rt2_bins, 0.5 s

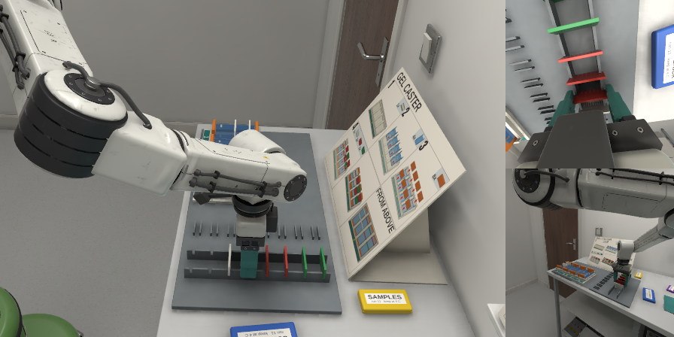R 710 -131 43, 0 0 -100, -1 -100 0, 59. Base. Camera 686 -802 707, 3 82 -57, 100 0 5

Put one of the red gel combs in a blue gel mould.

0 128 127 129 128 128 128 122 128 128 128
